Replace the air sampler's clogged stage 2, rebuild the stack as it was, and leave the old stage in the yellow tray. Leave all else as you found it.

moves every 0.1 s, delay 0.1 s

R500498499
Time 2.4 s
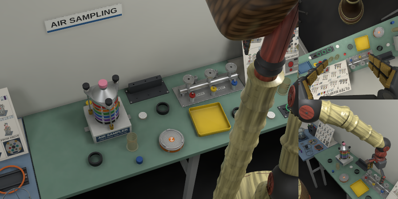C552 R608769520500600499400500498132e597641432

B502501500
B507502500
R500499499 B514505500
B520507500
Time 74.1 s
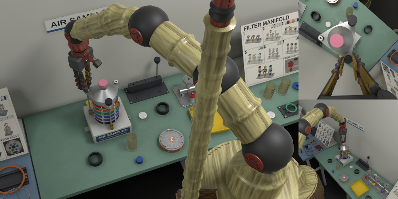C552 R437811516500600500457500410026e503682455

R501497498501442500500
R501497498501442500500
R501497498501441500500
R501497498501441500500
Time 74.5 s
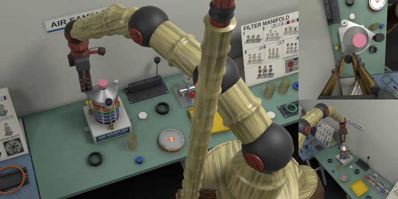C552 R437811516500600500537500407026e503683455

R501497498501441500500
R501497498501441501500
R501497498500441501500
R501497498500442500500
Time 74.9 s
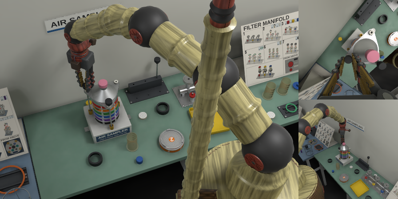C552 R437811516500600500594500466026e502683455

R501497498500442501500
R501497498500445501510
R501497498500465500508
R501497498500486501500
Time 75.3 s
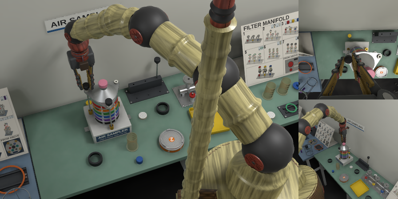C552 R437811516500600500589500546026e503683455

hold
hold
hold
hold
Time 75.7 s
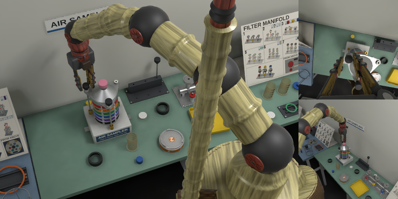C552 R437811515500600500583500556034e503682455

hold
hold
R502498499500522500500
R502497499500544500500
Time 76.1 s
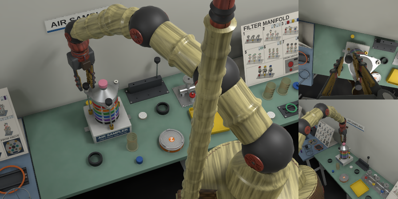C552 R437811515500600500583500556034e503682455

R501497499500553500500
R501498499500554500500
R501498499500554500500
R502498499500554500500
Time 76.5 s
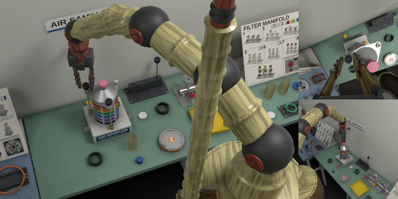C552 R437811516500600500600500491034e503682455

R501498498500554500500
R502498498499554500500
R501498499499554500500
R502498499500554500500
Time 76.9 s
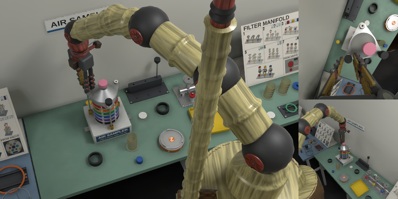C552 R437811516500600500557500418034e503683455

R501498499500554500500
R501497499500554501500
R502498499500554500500
R502498499500554500500
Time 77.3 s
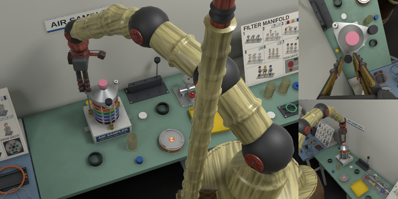C552 R437811516500600500492500400034e503683455

R501498498500554500500
R501497498500554501500
R502498498500554500500
R502498499499554500500
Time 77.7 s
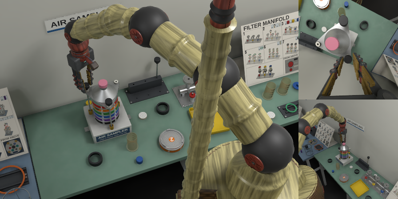C552 R437811516500600500424500435034e503682455

R501498499499554500500
R501498499500554501500
R501498499500554500500
R502497499500554500500
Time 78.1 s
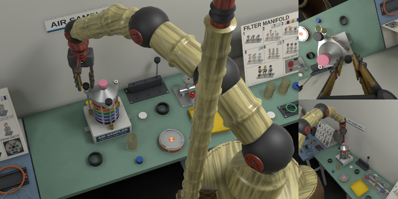C552 R437811516500600500400500507034e503683455

R502497499500554500500
R501498499500554501500
R501498499500554501500
R502498499500554500500
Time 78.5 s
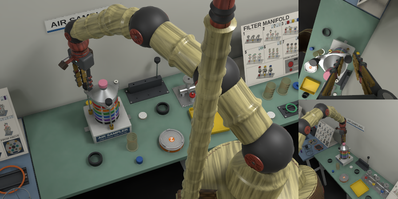C552 R437811516500600500434500575034e503683455

R502498499500554500500
R501498498500554500500
R501498498500554500500
R501497499500551500500
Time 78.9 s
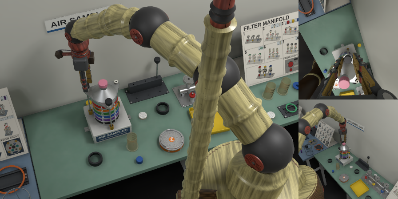C552 R437811516500600500505500600034e503683455

R501498499500533501500
hold
R502498498
R502497499500500500484
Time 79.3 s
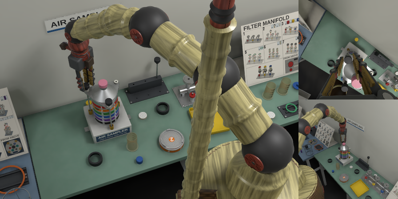C552 R437811516500600500552500586034e503683455

hold
hold
hold
hold
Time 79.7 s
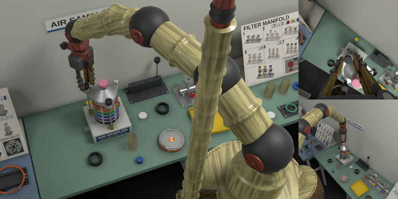C552 R437811516500600500552500586032e503683455

hold
hold
hold
hold
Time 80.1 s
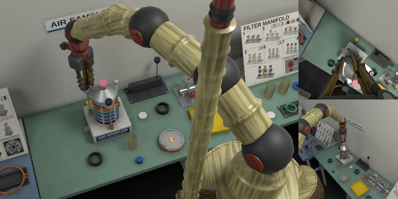C552 R437811516500600500552500586026e503683455

hold
R502498499500496500500
R502498499501477500500
R502498499501456500500
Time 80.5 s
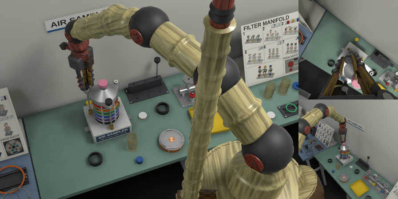C552 R437811516500600500550500587026e503683455

R502498499501444500500
R502498500501441500500
R502498500501441500500
R502498500501442500500
